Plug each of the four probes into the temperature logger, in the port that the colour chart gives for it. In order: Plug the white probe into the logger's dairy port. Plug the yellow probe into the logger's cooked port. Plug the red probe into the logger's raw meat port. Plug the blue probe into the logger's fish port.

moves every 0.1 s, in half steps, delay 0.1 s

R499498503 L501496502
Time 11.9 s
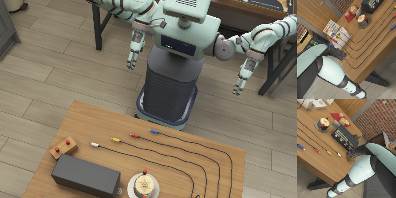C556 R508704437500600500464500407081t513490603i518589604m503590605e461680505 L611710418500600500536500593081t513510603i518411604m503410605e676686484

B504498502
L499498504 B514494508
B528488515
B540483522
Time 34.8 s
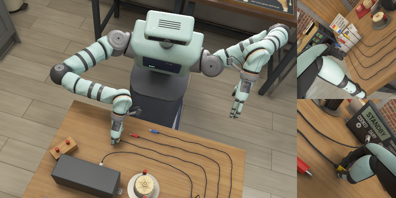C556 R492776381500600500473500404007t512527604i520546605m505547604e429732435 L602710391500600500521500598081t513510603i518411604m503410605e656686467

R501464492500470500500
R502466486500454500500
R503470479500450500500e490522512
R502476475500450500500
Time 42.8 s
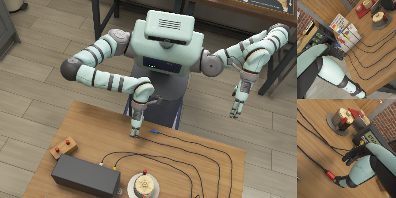C556 R512763387500600500474500403038t513514604i520565606m505564606e446711426 L602710392500600500521500598081t513510603i518411604m503410605e656686467

R496550503500502500500t500505500i500494500m500494500
R494552503t500505500i500494500
R497544505t500505500i500494500m500494500
R499530504t500504500i500494500m500494500
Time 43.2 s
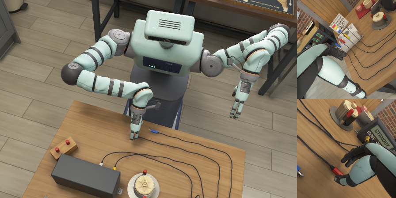C556 R512774387500600501473500404025t513520604i520558606m505557606e445718424 L602710391500600500522500598081t513510603i518411604m503410605e656686467

R499518504t500504500i500494500m500494500
Rt500504500i500493500m500494500
R500500502t500504500i500493500m500494500
Rt500504500i500493499m500494499
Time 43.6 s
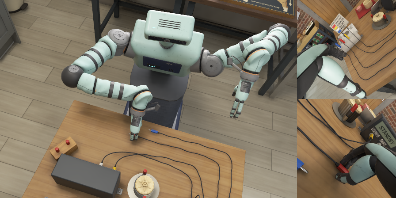C556 R512776387500600500473500404015t513523604i520551606m505551606e445720424 L602710392500600500521500598081t513510603i518411604m503410605e656686467

Rt500504500i500493499m500494499
Rt500505500i500493500m500494500
R498498502t500508497i499495498m500497498
Rt503526489i497488494m499489493
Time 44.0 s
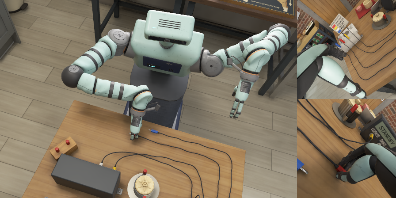C556 R512776387500600500473500404009t513525605i521547606m505547606e445720424 L602710391500600500522500598081t513510603i518411604m503410605e656686467

Rt506540477i495481489m499482488
Rt507542474i495479488m499480487
Ri494478488m499479487
Ri495477487
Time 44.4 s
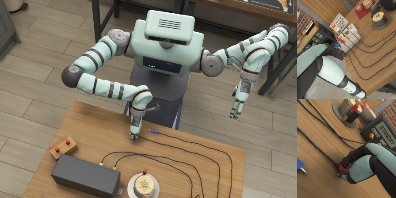C556 R512776387500600500473500404007t513527604i520547605m505547605e445720424 L602710391500600500521500598081t513510603i518411604m503410605e656686467

hold
hold
R494478501500496500500
R486456498500490500500e476494516
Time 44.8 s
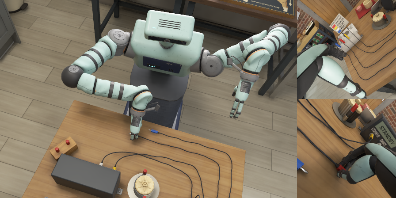C556 R511774387500600500474500403007t513527604i520547605m505547605e445719425 L602710391500600500522500598081t513510603i518411604m503410605e656686467

R473450496500472500500
R461452494500454498500
R448456490500446498500
R437460488498444500500
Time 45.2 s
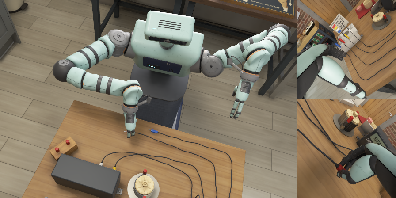C556 R501763385500600501510500400007t513527604i520547605m505547605e431722435 L602710391500600500522500598081t513510603i518411604m503410605e656686467

R428466483498444500500
R424472481500444500500
R420478480500444502500
R417484476498442502500
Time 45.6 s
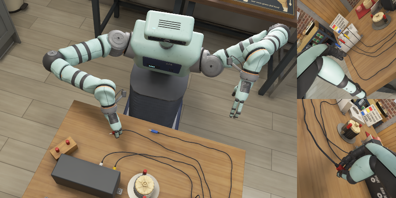C556 R484758380500600500551500414007t513527604i520547605m505547605e420726449 L602710392500600500522500598081t513510603i518411604m503410605e656686467

R419490474500442500500
R421494474500444500500
R425500473498444502500
R431506472498444502500
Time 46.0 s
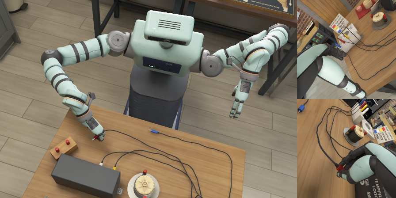C556 R467758374500600500582500443007t513527604i520547605m505547605e418730451 L602710391500600500522500598081t513510603i518411604m503410605e656686467

R439512473500444502500
R449516472498446502500
R463522471498464502500
R476524475500484502500
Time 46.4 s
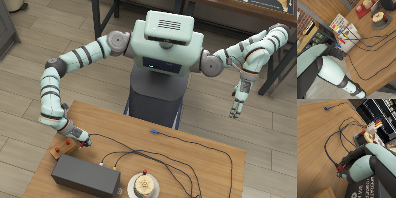C556 R457761368501600500596499471007t513527604i520547605m505547605e424735442 L602710391500600500521500598081t513510603i518411604m503410605e656686467

R488514486
hold
R500498502498500502500
hold
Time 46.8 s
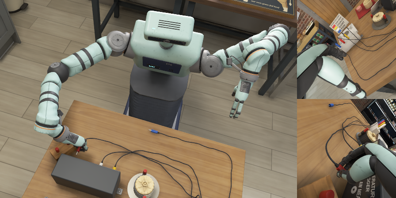C556 R455764366500600500596500473007t513527604i520547605m505547605e426735440 L602710392500600500521500598081t513510603i518411604m503410605e656686467

hold
R495504495
R490510487500498500500
R490514487
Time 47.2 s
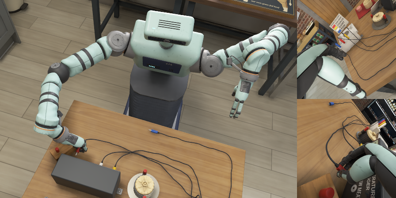C556 R454765364500600500596500474007t513527604i520547605m505547605e427736438 L602710392500600500521500598081t513510603i518411604m503410605e656686467

R492514487
R494508487
R496500488
R496496490
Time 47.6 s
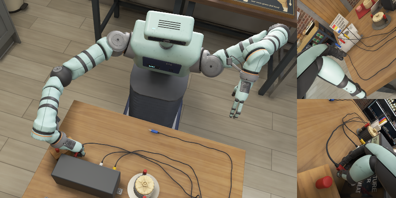C556 R452768360500600500597500474007t513527604i520547605m505547605e430737435 L602710391500600500521500598081t513510603i518411604m503410605e656686467

R497496492
R497496494
R499496494
hold
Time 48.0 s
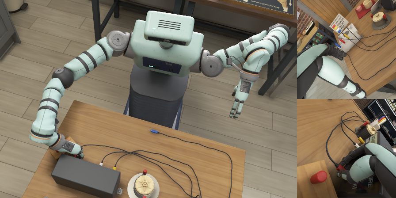C556 R452768358500600500597500474007t513528604i520547605m505547605e432736433 L602710391500600500521500598081t513510603i518411604m503410605e656686467

hold
hold
R496498499
R493498495
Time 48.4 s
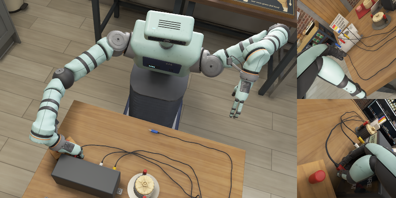C556 R451768358500600500597500474007t514528604i520547605m505547605e432736433 L602710392500600500521500598081t513510603i518411604m503410605e656686467

R493498495
R493498495
R493498493t505540475i494477488m498478485
R493500491
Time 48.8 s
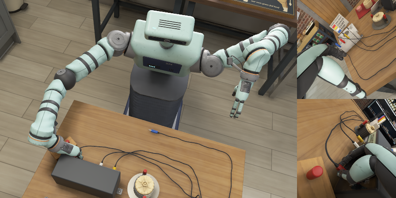C556 R451768356500600500597500474007t514528604i521547606m505547605e434736431 L602710392500600500521500598081t513510603i518411604m503410605e656686467

R491500491
R491500493
R491500495
R491500495t506539474m498478486
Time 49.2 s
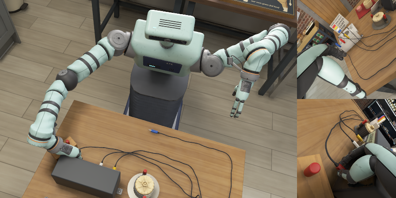C556 R450768356500600499597500475007t514529604i521548606m505548606e436736429 L602710392500600500522500598081t513510603i518411604m503410605e656686467

hold
R491500495
hold
hold
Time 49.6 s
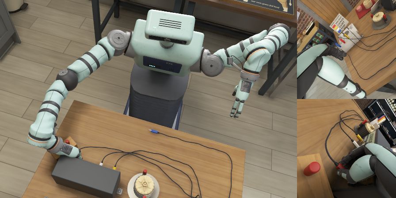C556 R450768356500600499597500475006t515530603i522549606m506548606e436736429 L602710392500600500522500598081t513510603i518411604m503410605e656686467

R496498501
R501498504
R503498504
R503496506
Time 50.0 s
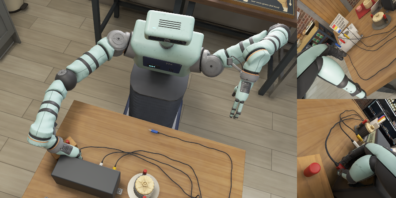C556 R450768356500600499597500475006t514529603i521548606m506548606e435736430 L602710391500600500522500598081t513510603i518411604m503410605e656686467

hold
hold
hold
Rt502522491i497487495m499488494
R500498502t501500500i501500500m500499500
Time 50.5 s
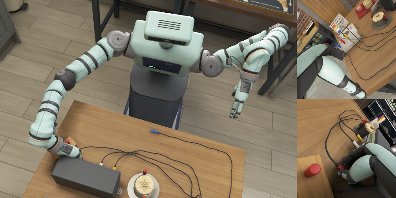C556 R450768356500600499597500474006t514529603i521548606m506548606e434736431 L602710391500600500521500598081t513510603i518411604m503410605e656686467

Rt500499500i500501500m500501500
R500496502t500499500i499502500m500502500
Rt500499499i499502499m500502499
R505492503t500499499i499503499m500502499
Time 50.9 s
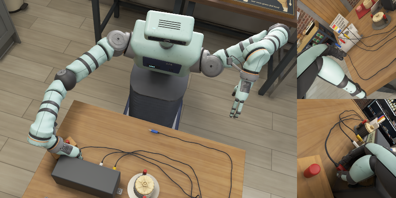C556 R450767356500600500597500474012t514526604i521551606m506550606e435736430 L602710392500600500521500598081t513510603i518411604m503410605e656686467

R514476514t500493500i499509499m500508499
R528458526500504500500t499486501i499513500m500513500
R552454536500524500500t499487501i499512500m500512500
R574460543502546500500t499493501
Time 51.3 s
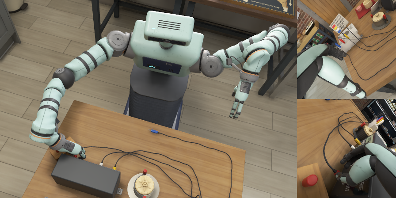C556 R455762359500600500595500470030t513517604i520560606m506560606e429734436 L602710391500600500521500598081t513510603i518411604m503410605e656686467

R591468551500554498500
R605474552500556498500t500501500
R614480553500554498500
R616486553500552498500i500499500
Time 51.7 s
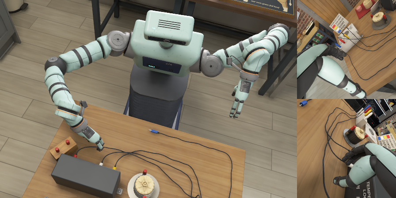C556 R479755371499600500572501431039t513514605i520565606m506565605e422729445 L602710392500600500521500598081t513510603i518411604m503410605e656686467

R615490551499552496500
R615494551499550496500
R617498551502550498500
R615502549502552498500
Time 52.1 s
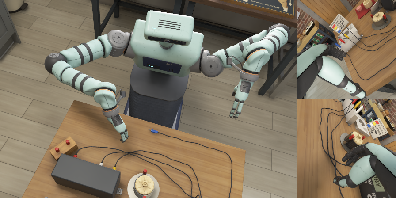C556 R502755381499600500544500410038t513514604i520564606m506565605e430720437 L602710392500600500521500598081t513510603i518411604m503410605e656686467

R610508546500556498500
R604512544500558498500
R589514539500558498500
R571516529500556498500
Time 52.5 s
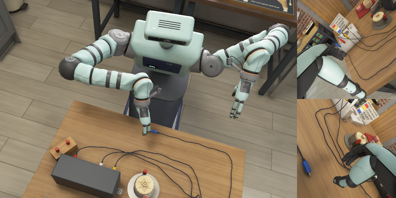C556 R526757390499600500503500400038t513514604i520564606m506565605e454705423 L602710391500600500521500598081t513510603i518411604m503410605e656686467

R546520521500544498500
R524518512500528498500
R509510507500514498500
hold
